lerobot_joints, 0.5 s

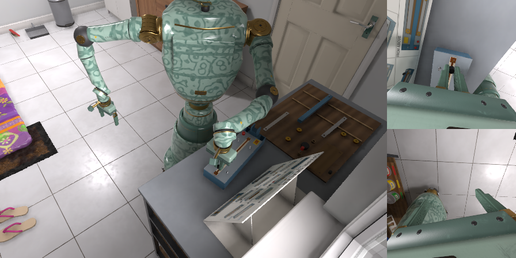R joints -24 85 -50 98 43 -17 88, 103 -524 682, 0 0 -100, -56 -83 0, 110. L joints 72 9 -65 61 98 -118 46, 568 75 908, -1 1 -100, -64 -77 0, 13. Torso joints 345. Base. Camera 1192 -47 1798, -68 1 -73, -2 100 3
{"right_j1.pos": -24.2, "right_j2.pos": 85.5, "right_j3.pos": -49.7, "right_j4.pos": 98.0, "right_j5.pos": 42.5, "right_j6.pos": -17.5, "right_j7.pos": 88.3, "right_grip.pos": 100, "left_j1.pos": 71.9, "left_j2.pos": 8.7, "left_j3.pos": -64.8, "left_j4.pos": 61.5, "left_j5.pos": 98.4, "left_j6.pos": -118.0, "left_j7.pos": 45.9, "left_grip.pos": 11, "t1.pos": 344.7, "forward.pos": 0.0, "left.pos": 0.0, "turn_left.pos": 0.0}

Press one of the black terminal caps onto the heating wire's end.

{"right_j1.pos": -24.3, "right_j2.pos": 85.5, "right_j3.pos": -49.7, "right_j4.pos": 97.9, "right_j5.pos": 42.5, "right_j6.pos": -17.4, "right_j7.pos": 88.3, "right_grip.pos": 100, "left_j1.pos": 71.0, "left_j2.pos": 7.1, "left_j3.pos": -64.8, "left_j4.pos": 58.8, "left_j5.pos": 95.2, "left_j6.pos": -114.9, "left_j7.pos": 43.3, "left_grip.pos": 0, "t1.pos": 344.7, "forward.pos": 0.2, "left.pos": 0.0, "turn_left.pos": 0.0}
